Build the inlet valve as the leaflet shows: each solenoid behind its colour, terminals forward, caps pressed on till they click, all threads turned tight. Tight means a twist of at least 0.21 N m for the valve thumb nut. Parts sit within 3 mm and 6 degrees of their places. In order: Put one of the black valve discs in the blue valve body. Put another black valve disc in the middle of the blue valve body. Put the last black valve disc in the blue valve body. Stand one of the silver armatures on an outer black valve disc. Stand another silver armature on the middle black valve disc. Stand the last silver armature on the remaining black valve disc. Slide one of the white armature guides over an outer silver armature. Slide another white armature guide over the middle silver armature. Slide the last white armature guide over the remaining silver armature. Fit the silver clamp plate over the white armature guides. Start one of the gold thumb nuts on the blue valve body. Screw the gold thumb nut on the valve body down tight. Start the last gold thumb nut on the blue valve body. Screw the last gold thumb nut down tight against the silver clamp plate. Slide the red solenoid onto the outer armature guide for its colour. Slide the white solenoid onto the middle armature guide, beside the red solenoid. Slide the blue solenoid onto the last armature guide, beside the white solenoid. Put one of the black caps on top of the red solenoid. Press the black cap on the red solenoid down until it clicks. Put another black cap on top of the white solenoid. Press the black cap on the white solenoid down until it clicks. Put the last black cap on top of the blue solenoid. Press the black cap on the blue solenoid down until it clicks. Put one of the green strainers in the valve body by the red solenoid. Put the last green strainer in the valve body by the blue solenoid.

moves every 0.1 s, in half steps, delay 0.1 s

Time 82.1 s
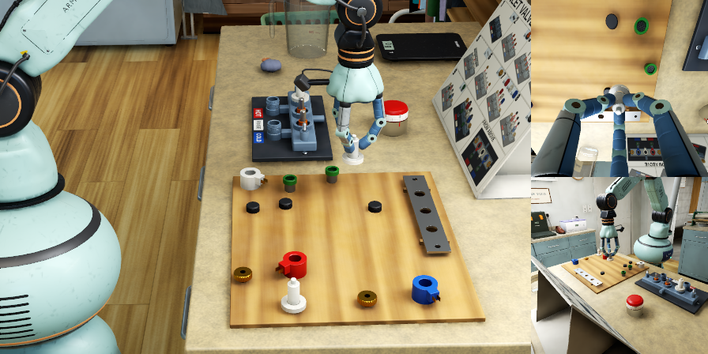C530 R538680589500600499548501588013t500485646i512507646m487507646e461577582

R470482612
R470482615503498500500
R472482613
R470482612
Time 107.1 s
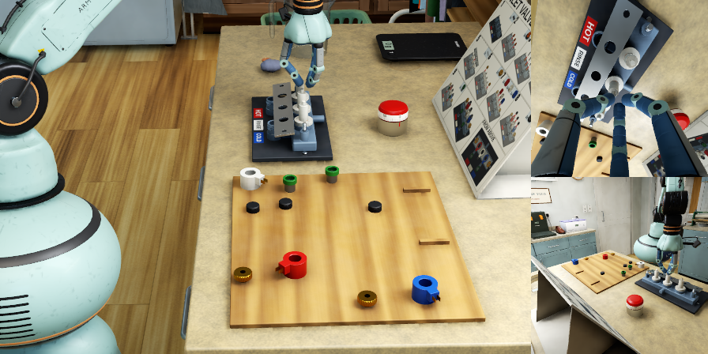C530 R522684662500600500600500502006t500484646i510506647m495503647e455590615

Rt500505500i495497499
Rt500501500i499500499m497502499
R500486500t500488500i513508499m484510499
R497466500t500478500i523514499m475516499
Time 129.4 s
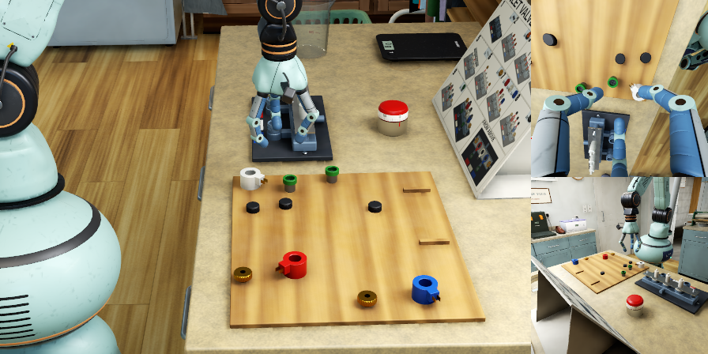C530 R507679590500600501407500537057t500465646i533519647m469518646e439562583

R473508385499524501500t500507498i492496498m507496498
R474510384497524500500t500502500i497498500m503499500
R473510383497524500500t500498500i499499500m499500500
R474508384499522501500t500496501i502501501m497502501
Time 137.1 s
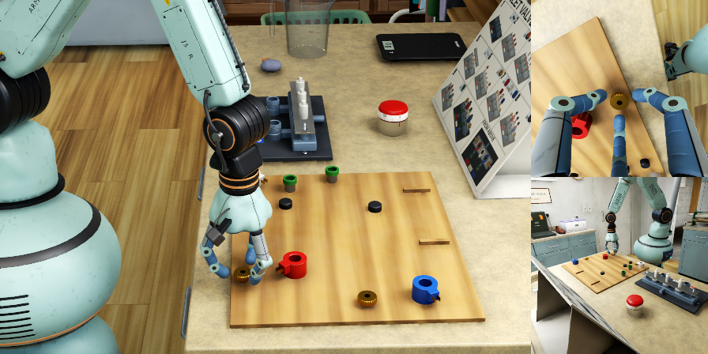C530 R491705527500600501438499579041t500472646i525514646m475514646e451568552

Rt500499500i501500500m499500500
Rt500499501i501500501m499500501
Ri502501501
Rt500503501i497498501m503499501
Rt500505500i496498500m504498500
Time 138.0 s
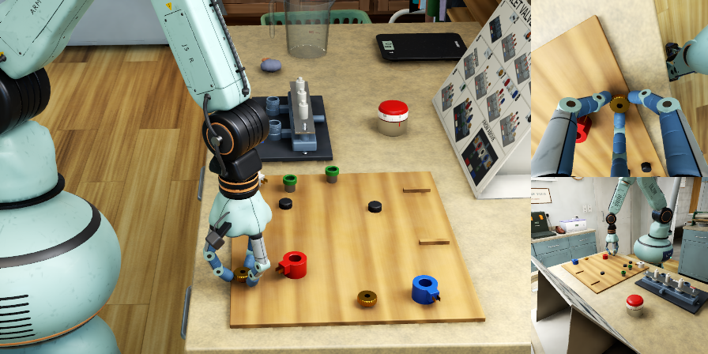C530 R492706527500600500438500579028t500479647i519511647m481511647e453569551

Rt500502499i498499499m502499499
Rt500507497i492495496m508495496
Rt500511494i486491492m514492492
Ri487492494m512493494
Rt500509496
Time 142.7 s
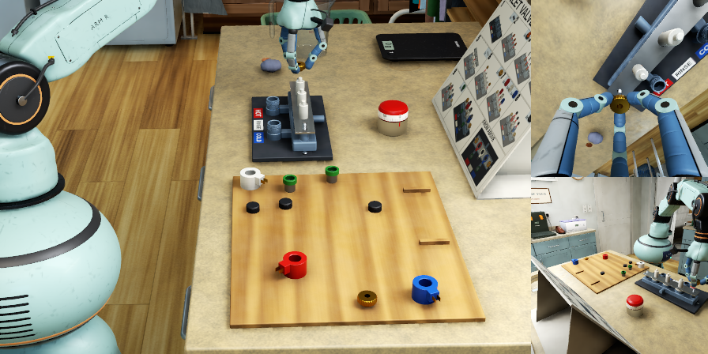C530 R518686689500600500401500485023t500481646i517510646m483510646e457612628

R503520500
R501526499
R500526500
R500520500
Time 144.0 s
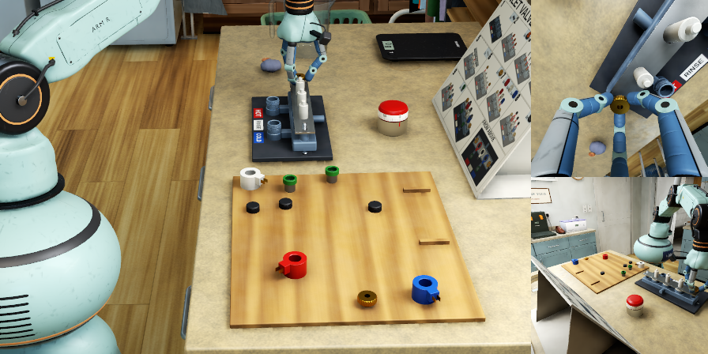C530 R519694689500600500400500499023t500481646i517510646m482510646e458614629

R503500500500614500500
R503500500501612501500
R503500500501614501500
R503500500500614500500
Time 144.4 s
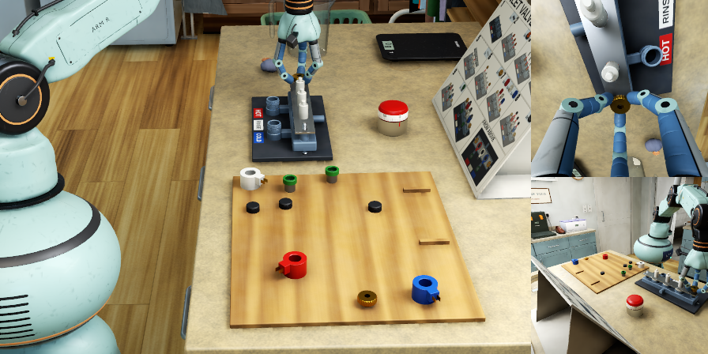C530 R519694689500600500432500573023t500482646i518510646m483511646e458614629

R503500500500614500500
R503500500501616501500
R503500500501614501500
R503500500500614500500i482493491m513489492
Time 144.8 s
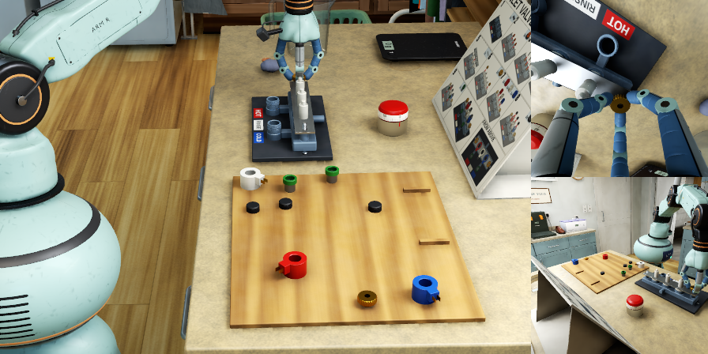C530 R519694689500600500511500599023t500481646i519509646m484511646e458614629

R503500500500614500500
R503500500501612501500
R503500500503614500500
R503500500500616500500
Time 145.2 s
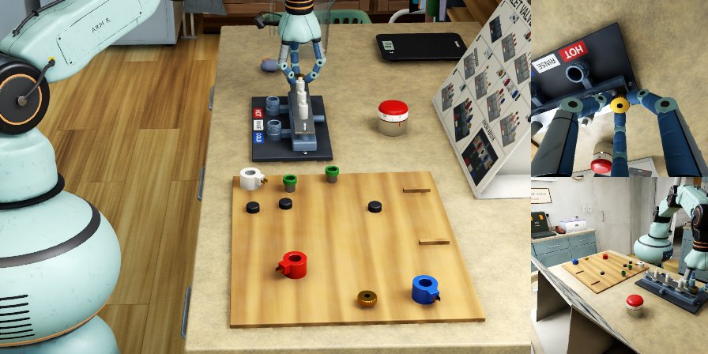C530 R518694689500600500582500557023t500480647i518509646m484510646e458615629

R503500500500606500500
R503500500500566500500
R503500500501524499500
hold
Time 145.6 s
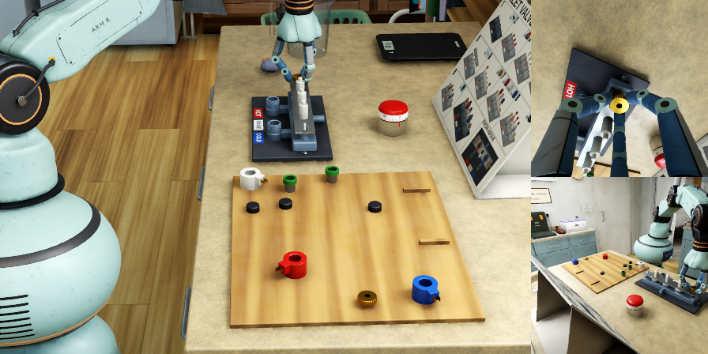C530 R518694689500600500599500490023t500480647i518509646m484509646e458615629

hold
Rt500510496i487496495m510492495
R504500499500496500500t500504499i495499499m504497499
R504500499500484500500t500499500i501500500m499501500
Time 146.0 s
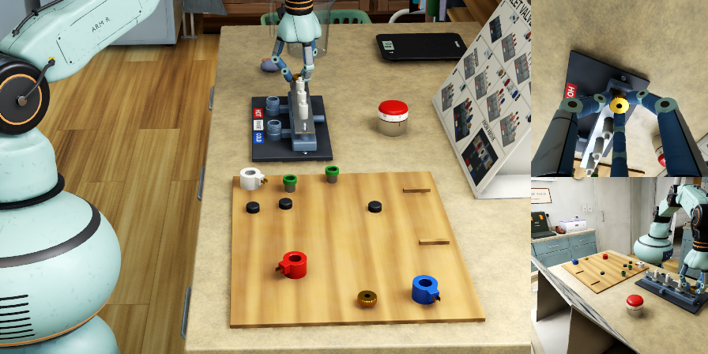C530 R518694689500600500599500488023t500480647i518509646m483509646e458614629

R503500500499468499500t500497500i503501500m497502500
R503498500499436499500t500497499i503502499m497502499
R501496499500406500500t500498499
R500494500500394500500i501501500
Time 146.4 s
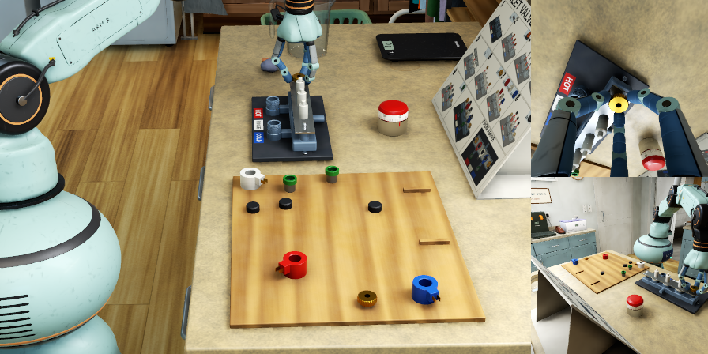C530 R519693689500600500599500516029t500476647i520510646m481511646e458615629

R500494500499392499500m499501500
R500494500499394499500t500499500i500501501m499501501
R500496500500392500500i500501500m499501501
R500498500500392500500m499501501
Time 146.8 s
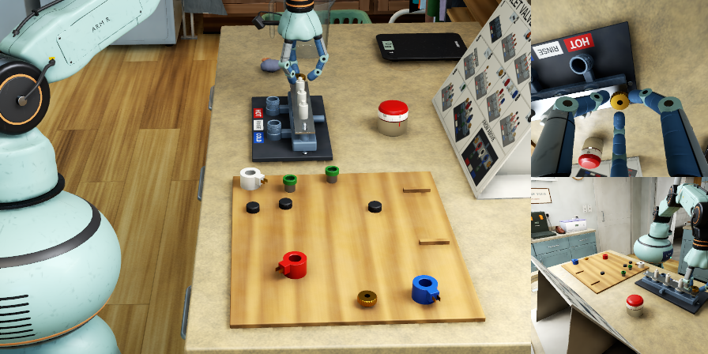C530 R519692689500600500556500583032t500475646i521511646m479512646e458614629

R500498500499390499500
R500498500499392499500
R500500500500394500500
R500502500500392500500
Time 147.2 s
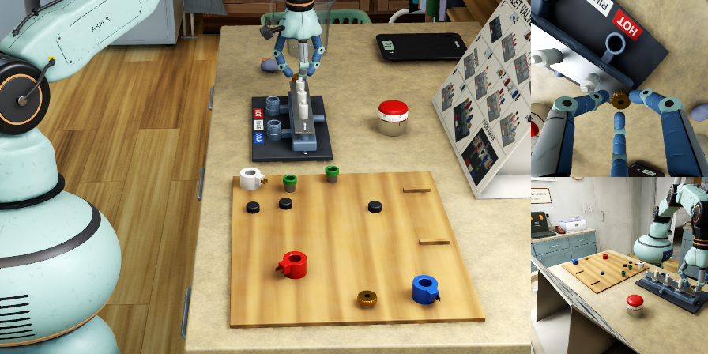C530 R519692689500600500478500598034t500474646i521512646m478512647e458614629

R500502500499392499500
R500504500499392499500
R500504500499392499500
R500504500500394500500
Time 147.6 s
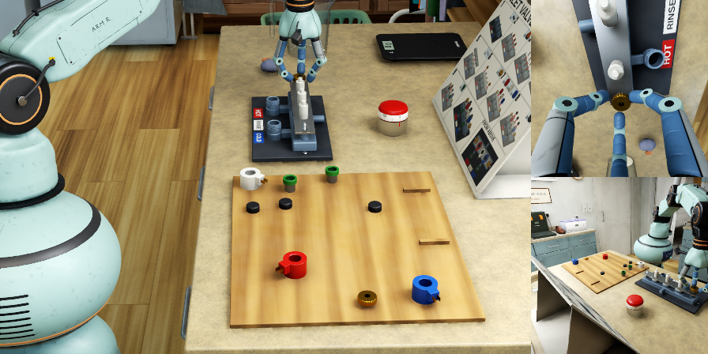C530 R519692689500600500413500550034t500474646i521512646m478512647e458614629

R499504501500400500500
R500502500500438500500
R500500500500478500500
hold
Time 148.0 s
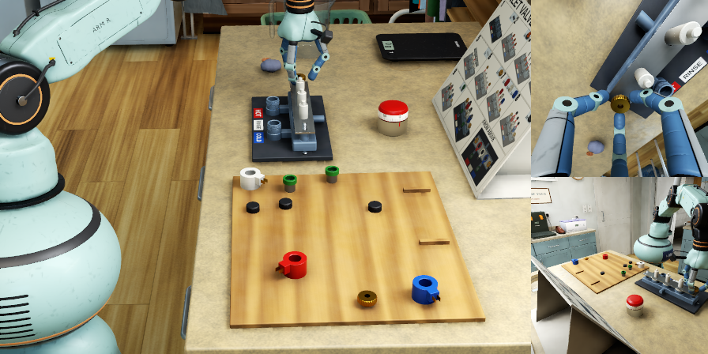C530 R519693689500600500401500486034t500474646i521512646m478512647e458615629

hold
Rt500505500i497498500m504498500
R500500500500502500500
Rt500505500m504497500
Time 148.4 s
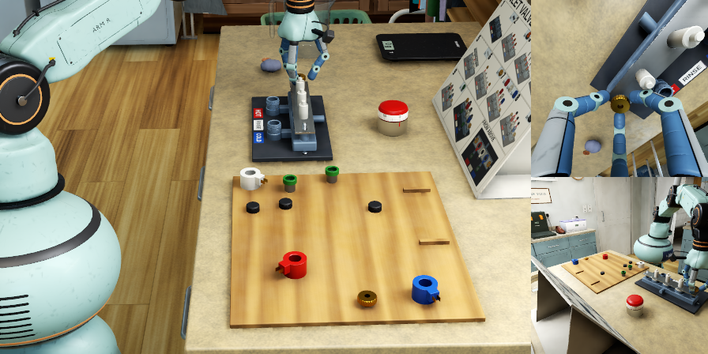C530 R519693689500600500401500484031t500476647i520512646m479512647e458615629

R500500500500504500500t500505500i497498501m500500499
R500500500500512500500t500505500i496498500m500500499
R501500499500526500500t500502500i500501500
R500500500500560500500t500504498i495497497m508495497
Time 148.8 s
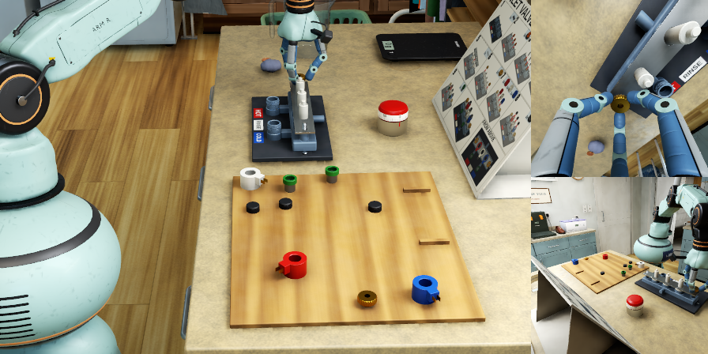C530 R519693689500600500400500491026t500481647i518510647m480512647e458615629

R500500500500592500500t500507496i490495495m513492495
R500500500500606500500t500508496i486494494m515491494
R500500500500608500500t500509495i484495492m514491493
R500500500501610501500t500510495i482494491m515490492
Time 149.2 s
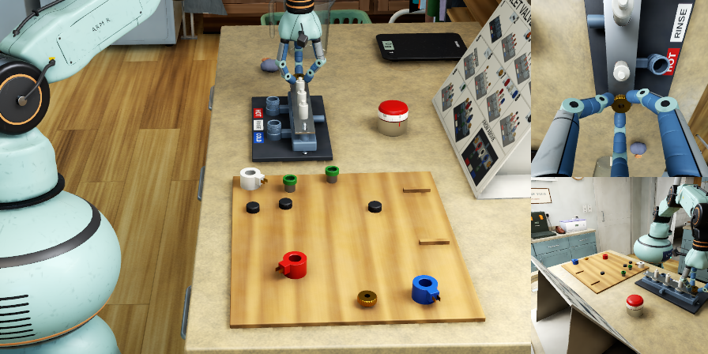C530 R519693689500600500417500556023t500483646i519508646m482511646e458614629

R500500500501608501500i481494491m516490492
R501498501500608500500i481495491
R503498503500608500500
R503500503500610500500i481497492m515490492
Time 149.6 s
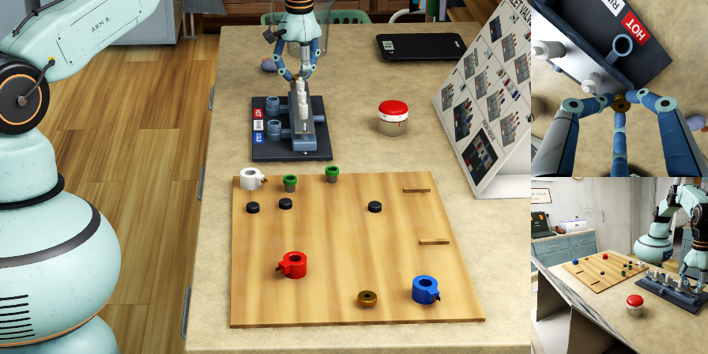C530 R519693689500600500485500599023t500483646i519508646m483511646e458614629

R503500503500610500500
R504498501503608500500
R504500501503608500500t500512495i480498491m514491493
R504500501500608500500
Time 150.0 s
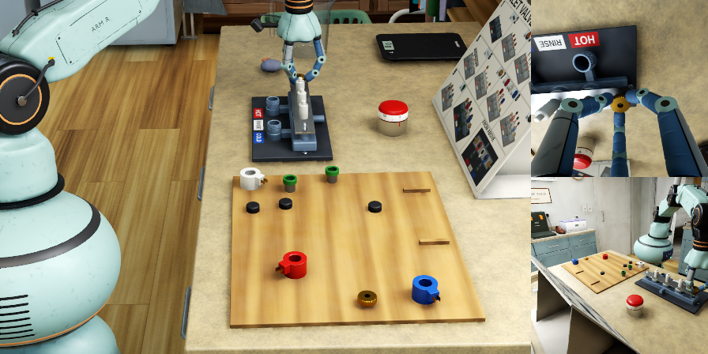C530 R518693689500600500563500578023t500482646i519507646m483510646e458614629

R506498500500610500500
R506500500500610500500
R504500499501604499500
R506500497501562499500
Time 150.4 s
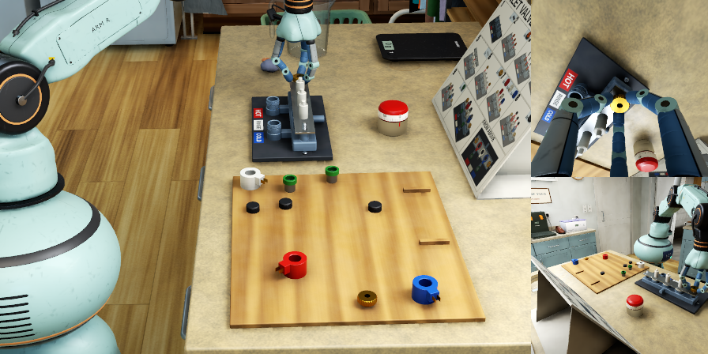C530 R518693689500600499600500507023t500481646i518508646m482509646e458615629

R506500497500522500500
R506500497500504500500
hold
Rt500510496i487496495m512495495
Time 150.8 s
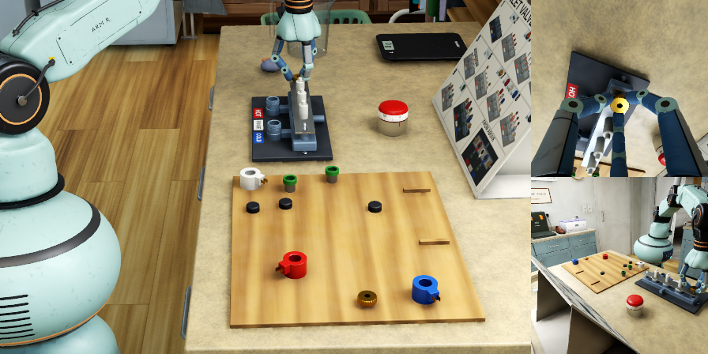C530 R518693689500600500599500488023t500481646i518508646m482509646e458615629

Rt500503499i495499499m504498499
R506500497500496500500t500499500i501501500m499500500
R506500497500482500500t500497500i502502500m497502500
R504500499500464500500t500497500i503503500m497502500
R503498497501434499500t500498499i502502500
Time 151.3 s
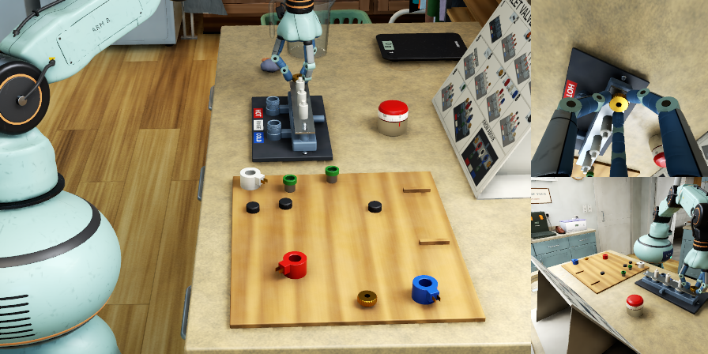C530 R519693689500600500600500497028t500477647i520509646m480509646e458615629

R501496499500406497500i501501500
R500494500499394499500
R499496501499392499500
R500496500500394500500t500499500m500501500
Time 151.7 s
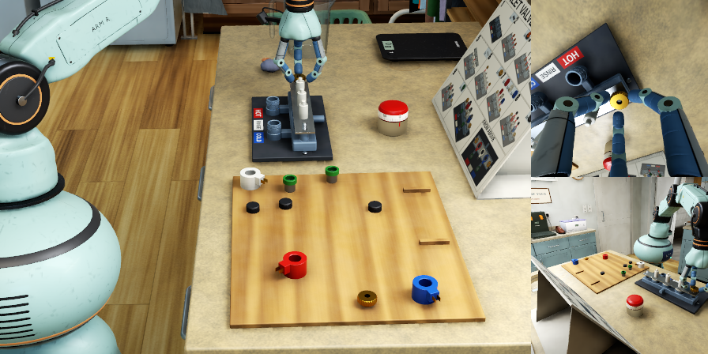C530 R519692689500600500579500561032t500476646i522510646m478510647e458614629

R500496500500390500500i500501500m500502500
R500498500499392499500i500502500
R500500500499394499500
R500500500497392500500
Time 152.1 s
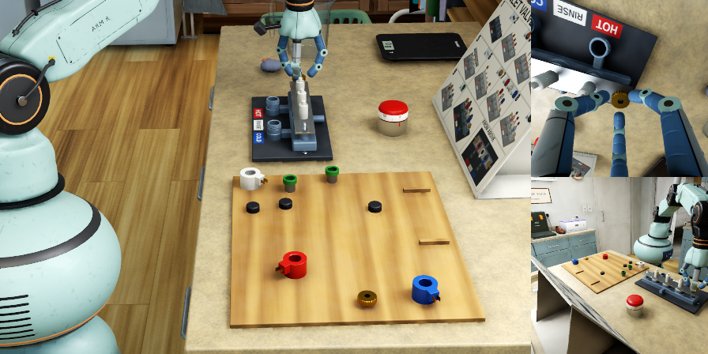C530 R519691689501600500509500600033t500475646i521512646m478512647e458613629

R500502500499392499500
R500502500500392500500
R500502500500394500500
R500504500499392499500
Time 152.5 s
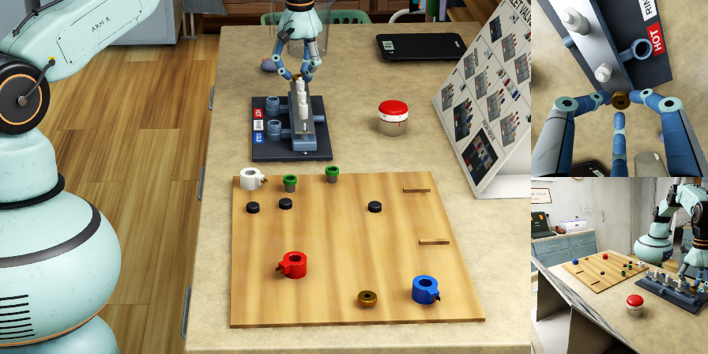C530 R519692689500600500433500575034t500475646i521512646m478512647e458614629

R500504500499390499500
R500504500500392500500
R500506500500402500500
R500504500500438500500
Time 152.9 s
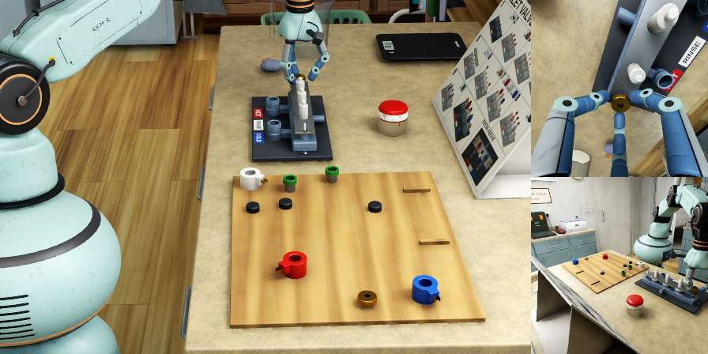C530 R519693689500600500400500502034t500475646i521512646m478512647e458614629

R500500500500478500500
hold
R500500500
Rt500504500i497498500m504498500
R500500500500502500500
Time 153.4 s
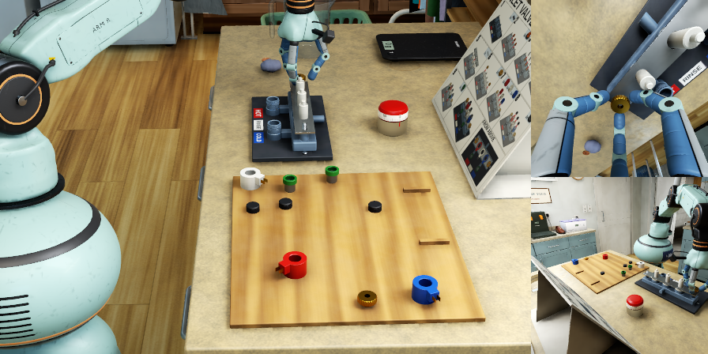C530 R519693689500600500401500484034t500475646i521512646m478512647e458615629

Rt500504500i497498500m504498500
Rt500504500i496498500m500500499
R500500500500504500500t500504500m500500499
R500500500500512500500t500504500i500501500
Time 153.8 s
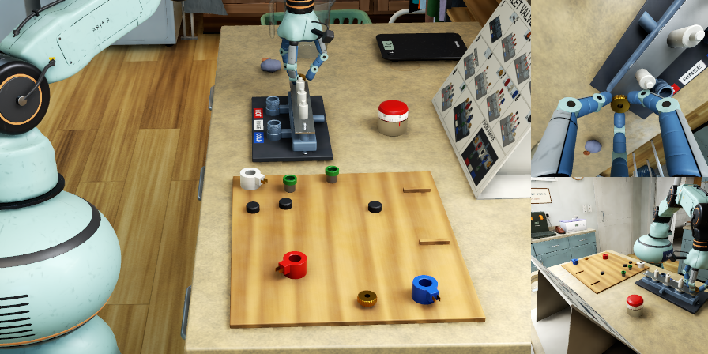C530 R519693689500600500401500484027t500480646i519511646m480512647e458615629

R500500500500526500500t500501500i497499499m504497499
R500500500500560500500t500506497i491495496m511493496
R500500500500592500500t500510495i484491492m516490493
R500500500500604500500t500512494i482492491m517490492
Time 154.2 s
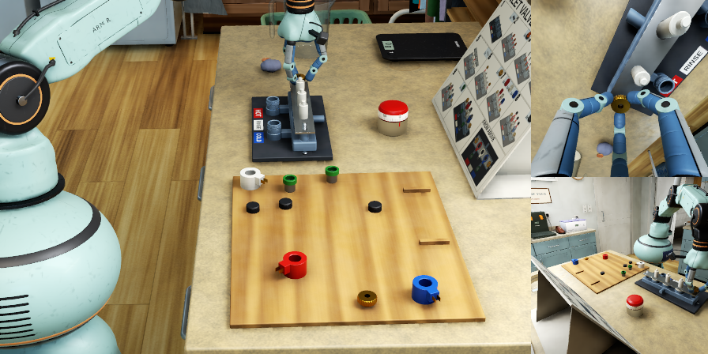C530 R519693689500600500400500510025t500482647i519510647m481511647e458615629

R500500500500608500500t500511495
R500500500501610501500i481494491m515490492
R501500501501610501500t500510495
R501500501500610500500i480495491m514490492
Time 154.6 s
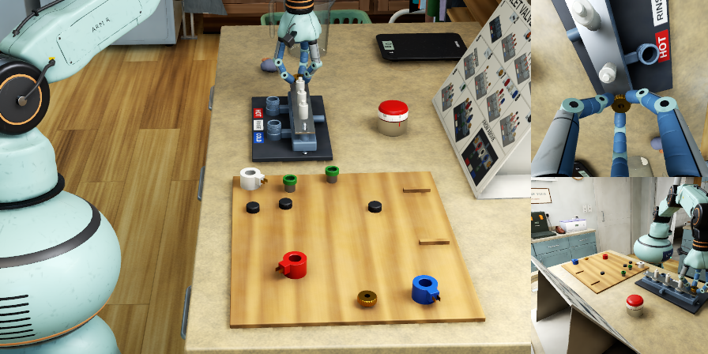C530 R519693689500600500438500579023t500483646i519508646m483511646e458614629

R501500501500608500500
R503500503500608500500i480496491
R504500501500610500500
R504500501501608499500
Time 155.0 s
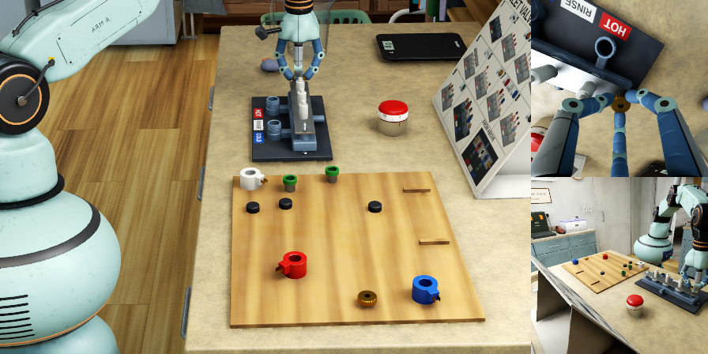C530 R518693689500600499516501599023t500482646i519507646m483510646e458615629

R504500501501610499500
R506500500503610500500
R506500500501610501500i480497491m514492493
R506500500500608500500
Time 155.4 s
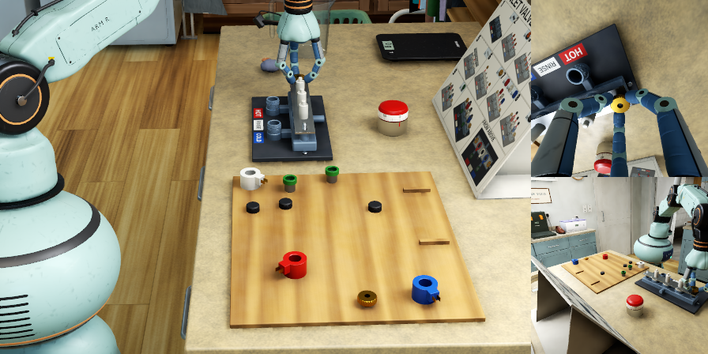C530 R518693689500600500584500555023t500481646i519507646m482510646e458614629

R506500500500604500500
R506500497501564499500
R506500497501522499500t500512494i481498492
hold
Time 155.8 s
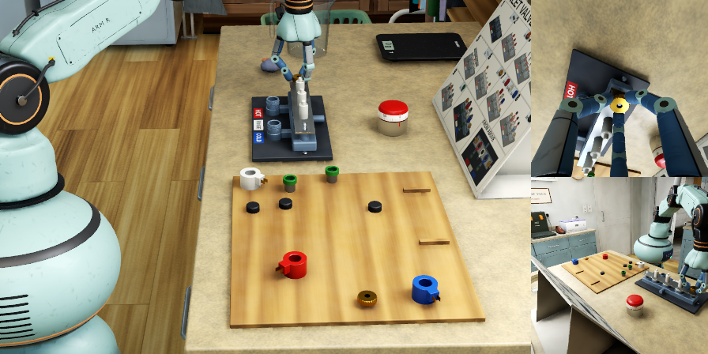C530 R518693689500600500599500490023t500481646i518507646m482509646e458614629

hold
Rt500509496i486498494m511495495
R506498497500496500500t500503499i495499499m504498499
R506498497500484500500t500499500i501501500m499501500
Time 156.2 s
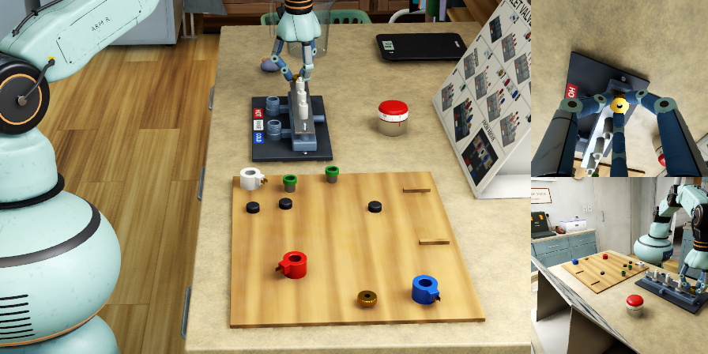C530 R518693690500600500599500488023t500481646i518508646m481509646e458614629

R506500497499466499500t500497500i503502500m497502500
R504498496499434499500t500497500i503502500
R501496499500404500500t500499499
R500494500500392500500i501501500
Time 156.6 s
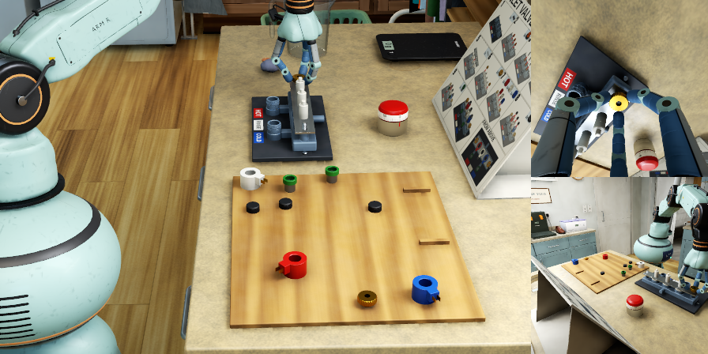C530 R519693689500600500597500524031t500476647i521509646m479511646e458614629

R500496500499392499500
R500496500499394499500
R500496500500392500500
R500498500500390500500
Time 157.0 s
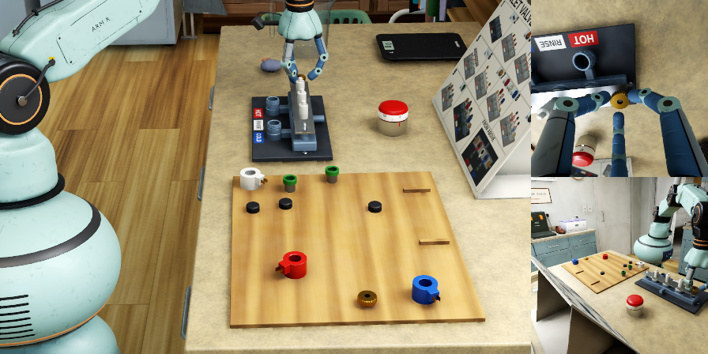C530 R519692689500600500547500588031t500477646i521510646m478511646e458614629

R500500500499394499500t500499500i501501500
R500500500499394499500i501502500m500501500
R500500500500394500500
R500502500500392500500
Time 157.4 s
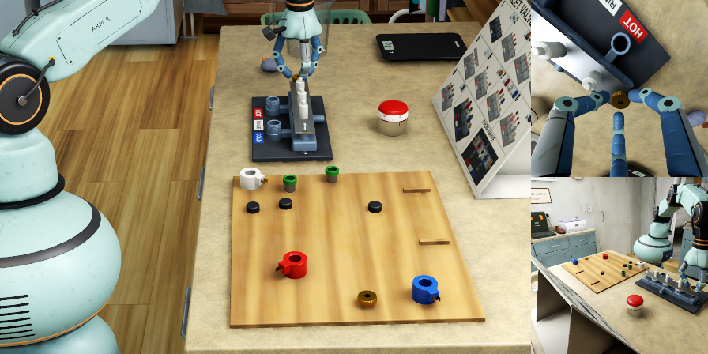C530 R519692689500600500468500595033t500476646i522511646m478511646e458614629

R500504500499392499500t500499500i500501500m500501500
R500504500499394499500t500499501
R500504500500392500500
R500504500500392500500
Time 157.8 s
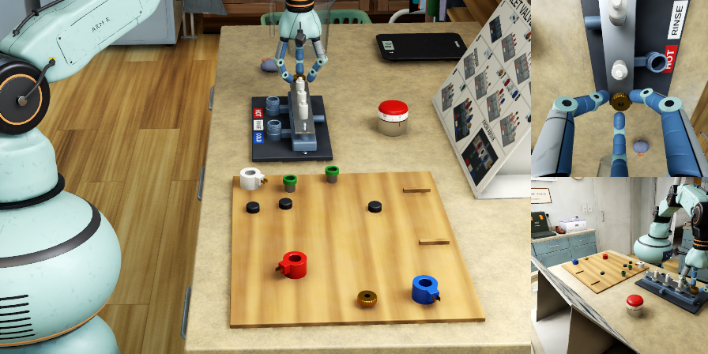C530 R519692689500600500409500541034t500475646i522512646m478512646e458614629

R500504500499400499500
R500504500499436499500
hold
R500500500
